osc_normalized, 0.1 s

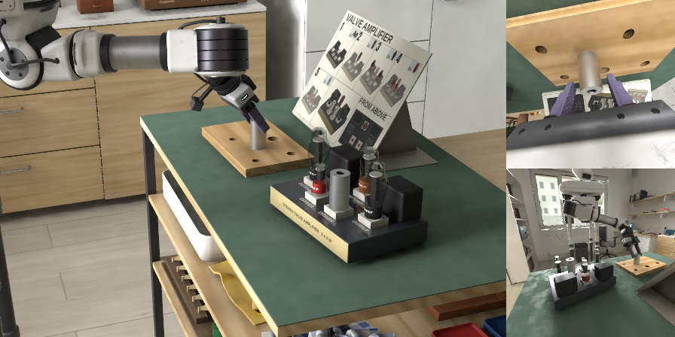R 723 213 85, 55 13 -83, -24 97 0, 55. Base. Camera 262 -1538 773, 23 89 -41, 97 -25 0

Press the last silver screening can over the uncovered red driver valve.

[0.022, 0.008, -0.042, 0.000, 0.000, 0.000, -0.01, 0.000, 0.000, 0.000]
